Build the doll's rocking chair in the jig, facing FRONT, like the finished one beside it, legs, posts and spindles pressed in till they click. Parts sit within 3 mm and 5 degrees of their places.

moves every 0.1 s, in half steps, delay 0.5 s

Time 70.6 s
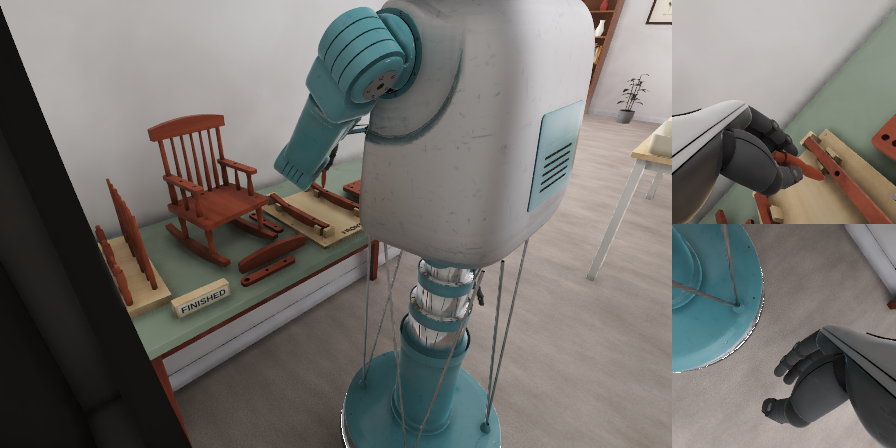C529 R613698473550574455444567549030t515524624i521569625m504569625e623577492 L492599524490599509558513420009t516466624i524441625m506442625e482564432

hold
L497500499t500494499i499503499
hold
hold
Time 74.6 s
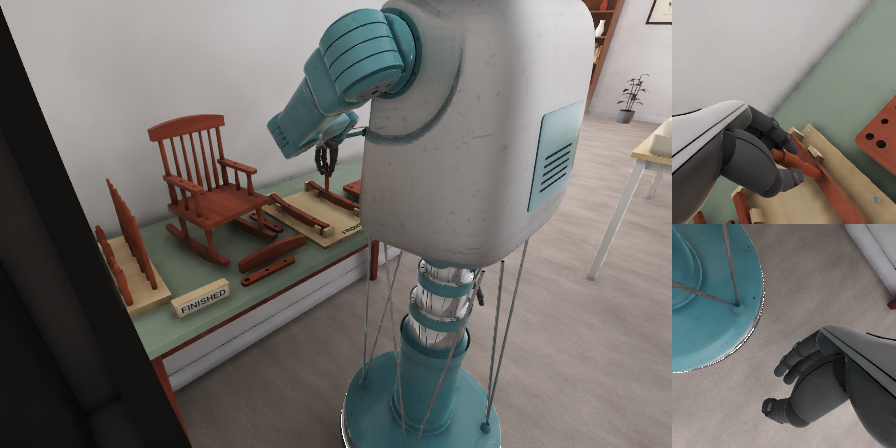C529 R613698473550574455444567549030t515524624i521569625m504569625e623577492 L493606529498600499558501419016t515469624i524437625m507438625e478550442

L500460500e476464511
L499458498i499500500e476460511
L498458501e482464509
L496458505e486466511
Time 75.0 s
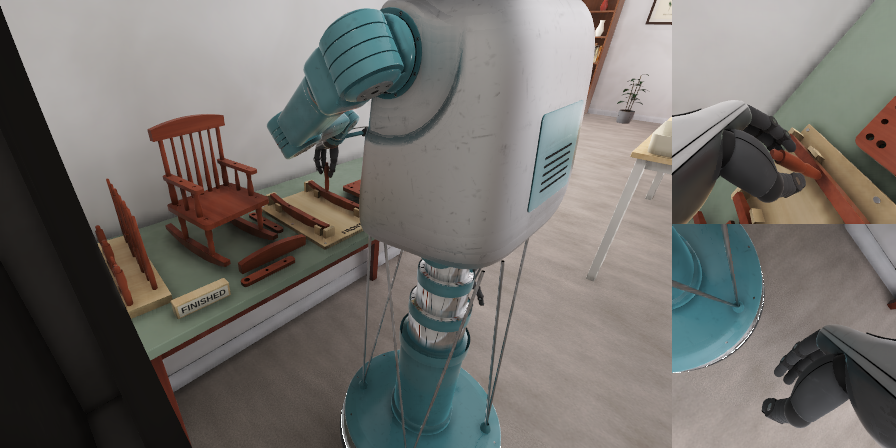C529 R613698474550574455444567549030t515524624i521569625m504569625e623577492 L493606529498600499558501419027t515474624i525433625m507432625e478550442

L490466514499500498500e489466512
L484480523501500497500e497470514
L485492521
L493498512
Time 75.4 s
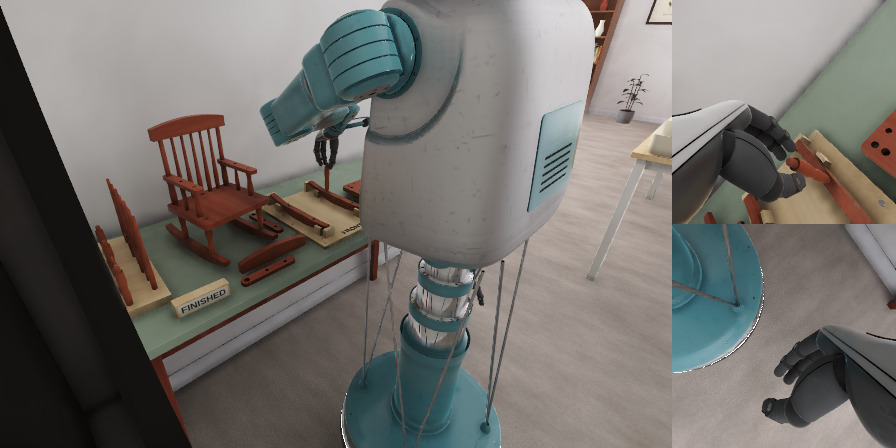C529 R613698474550574455444567549030t515524624i521569625m504569625e623577492 L493597529498600500558501419027t515474624i524433625m507432625e474544444

hold
L498500501502500499500
hold
hold
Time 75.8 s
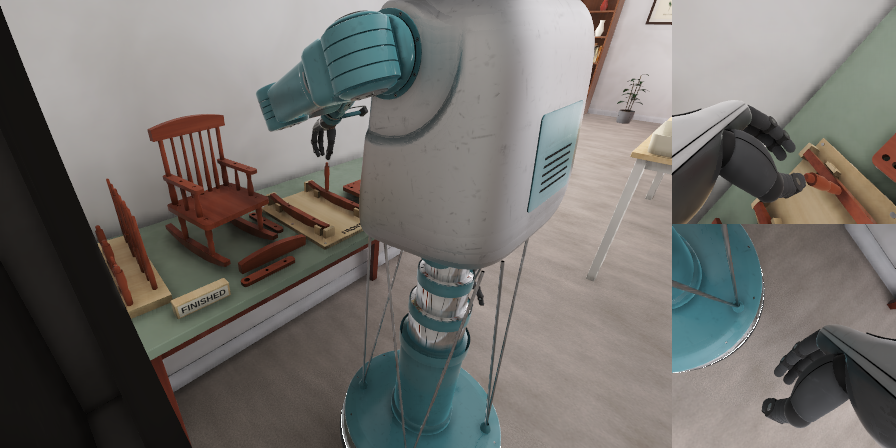C529 R613698474550574455444567549030t515524624i521569625m504569625e623577493 L490592532499600500558500419027t515474624i524433625m507432625e472538446

L500510500
L498518501499498498500
L498520501
L501514502
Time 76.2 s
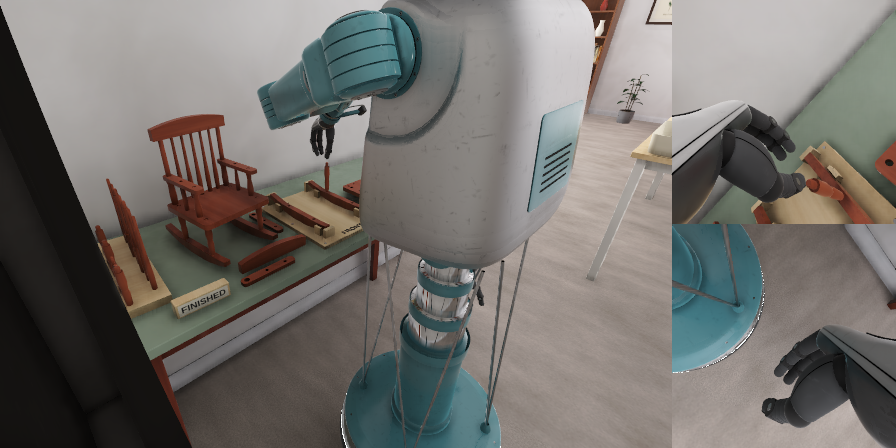C529 R613698474550574455444567549030t515524624i521569625m504569625e623577492 L490592533500600500558500419027t515474624i524433625m507432625e472537447

L500510500
L500512500
L498516501
L498518501t500501501
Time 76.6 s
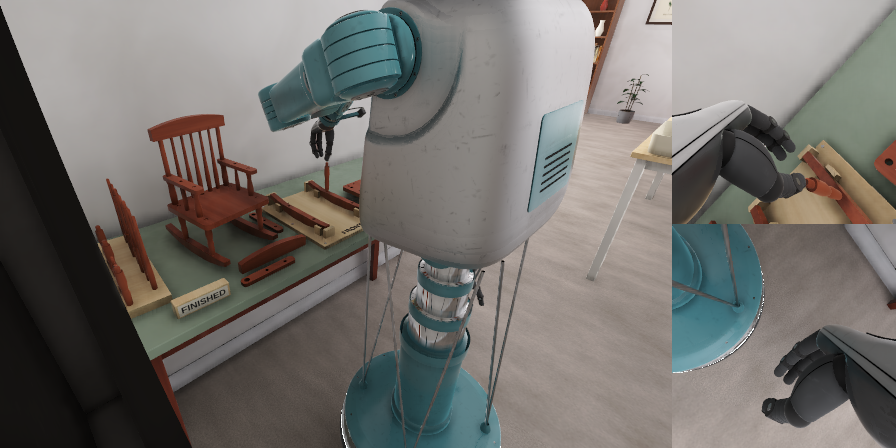C529 R613698473550574455444567549030t515524624i521569625m504569625e623577492 L490594534500600500559500419027t515474624i524433625m507432625e473538447

L497520499
L496524498
L497522499t500503501
L498524497t500504501
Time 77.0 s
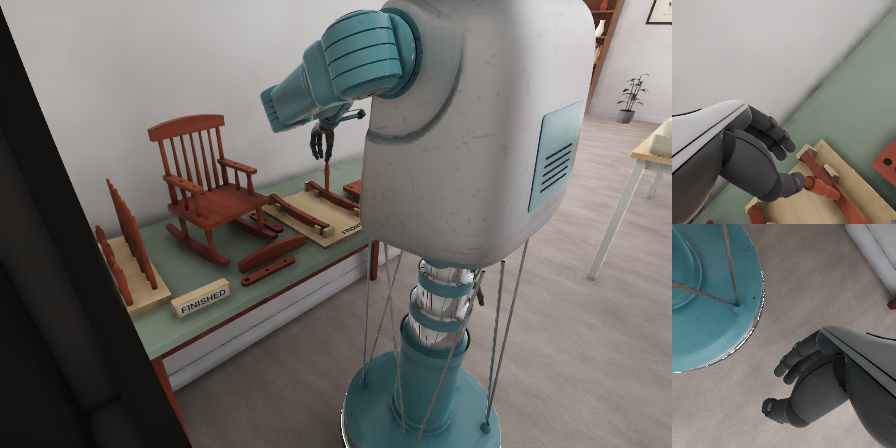C529 R613698473550574455444567549030t515524624i521569625m504569625e623577492 L490595534501600500559500419026t515473624i524433625m507432625e474538447

L498526497
L498526497499500503500t499505501
hold
hold
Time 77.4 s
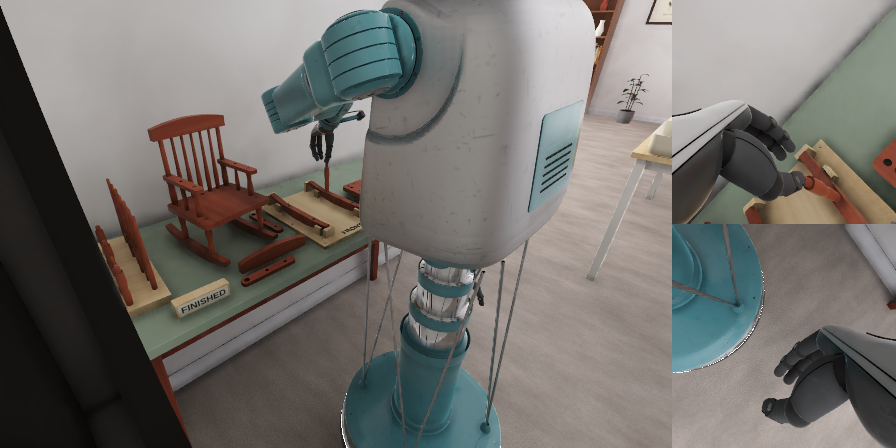C529 R613698473550574455444567549030t515524624i521569625m504569625e623577492 L489596534501600500559500419025t515472624i524433625m507432625e474539447

Lt499506502
L495522496
L497514495
L497508495
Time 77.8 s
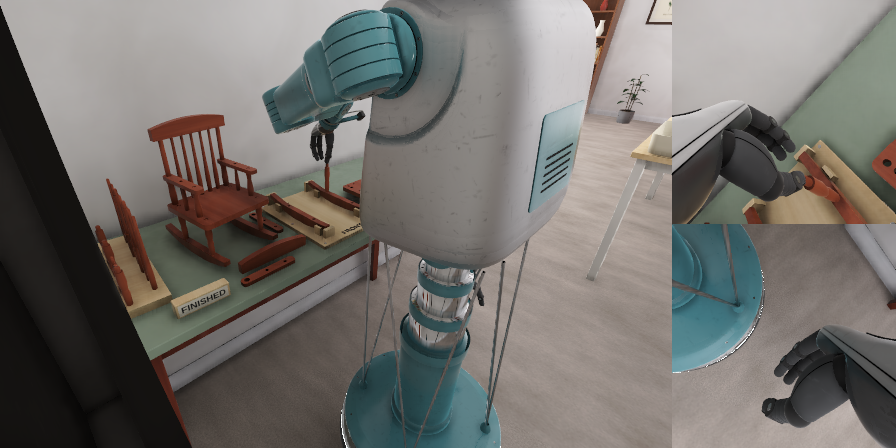C529 R613698473550574455444567549030t515524624i521569625m504569625e623577492 L490596535501600500559500419025t516472624i524433625m507432625e475539447

L498498497t499505501
L499486498
L500474500t499502500
L500474500t500497499
L498486501t501496499
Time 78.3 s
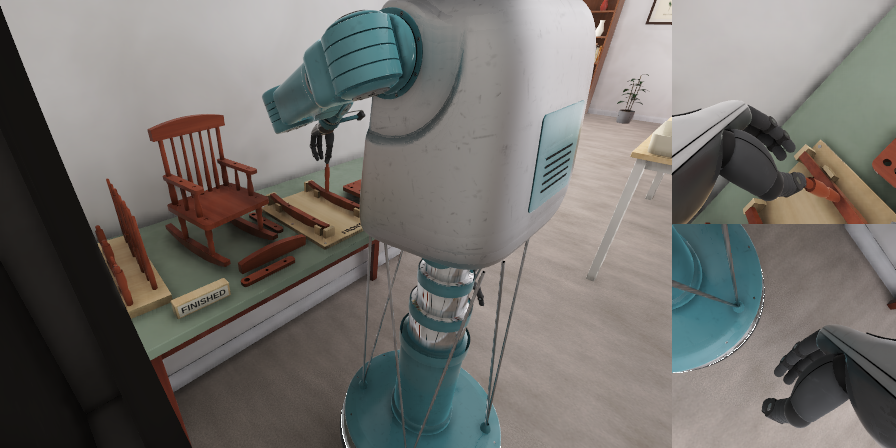C529 R613698473550574455444567549030t515524624i521569625m504569625e623577492 L490596534501600500559499419027t515475625i524433625m507432625e475539447

Lt501496499
hold
hold
hold
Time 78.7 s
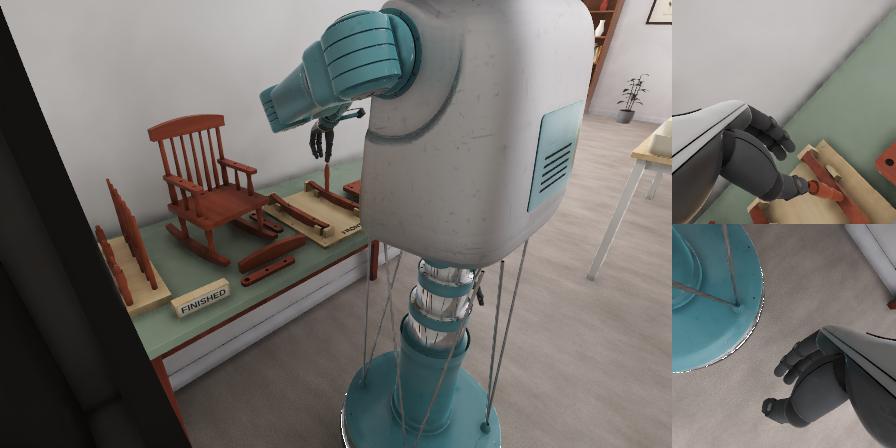C529 R613698474550574455444567549030t515524624i521569625m504569625e623577493 L489593534500600500559500419032t514479626i524433625m507432625e473538447

Le510524493
L502502499e521544489
Le528550489
Le532546491
Le535544492
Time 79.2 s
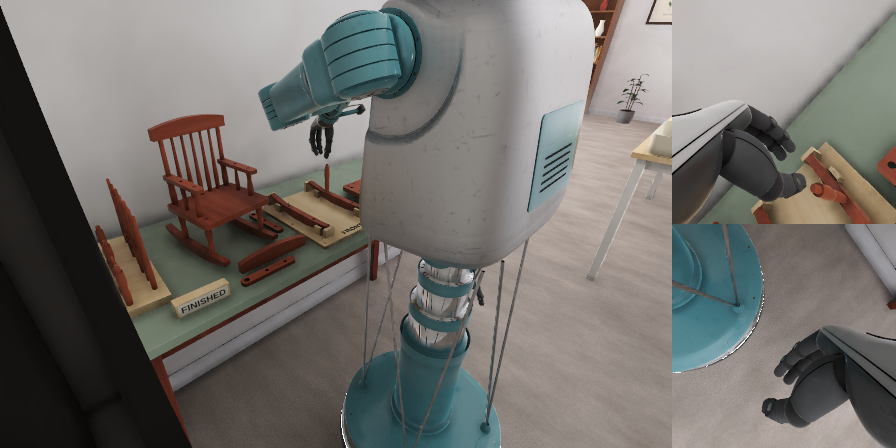C529 R613698474550574455444567549030t515524624i521569625m504569625e623577492 L489591534500600500559500419027t515475624i524433625m507432625e473537447

Le538540492
Le534532494
hold
hold
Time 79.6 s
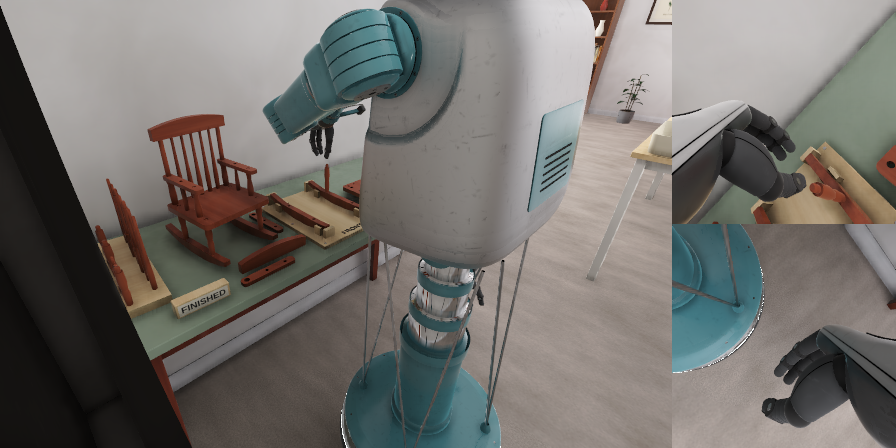C529 R613698473550574455444567549030t515524624i521569625m504569625e622577492 L489591534500600500559500419027t515474624i524433625m507432625e477544445

hold
L478486481e467498486
L457474459e431492471
L442466440499498498500e414492456
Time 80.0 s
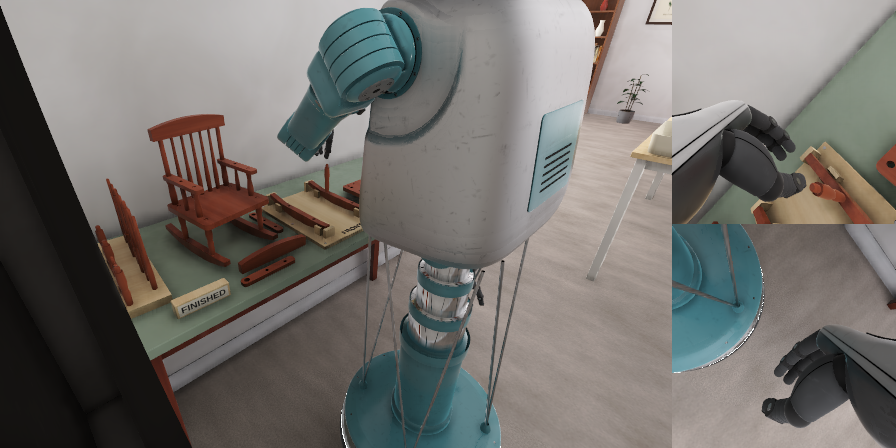C529 R613698474550574455444567549030t515524624i521569625m504569625e623577492 L489591534500600500559500419027t515474624i524433625m507432625e484552444

L437464429499496498500e422498446
L434464421499494498500e431504438
L437466417499492498500
L439470413497492499500
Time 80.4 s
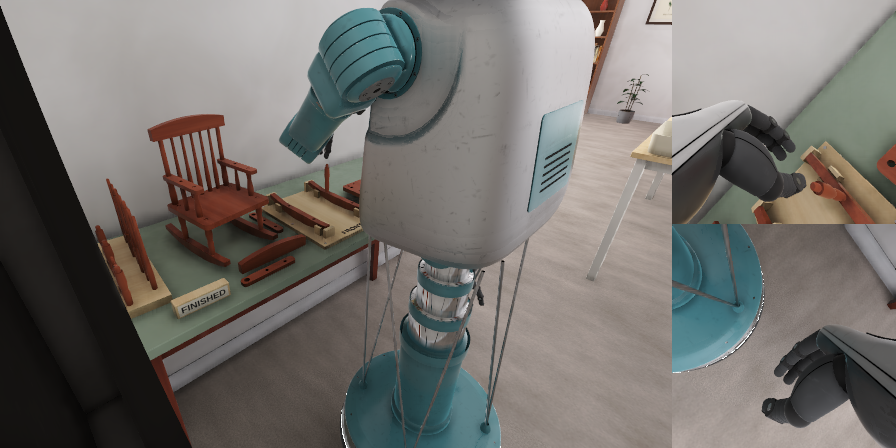C529 R613698474550574455444567549030t515524624i521569625m504569625e623577492 L488590533500600500559500419027t515474624i524433625m507432625e482553443

L441474409498490501500
L446478406498486501500
L450482404497484499500
L449484402497484499500e463498421
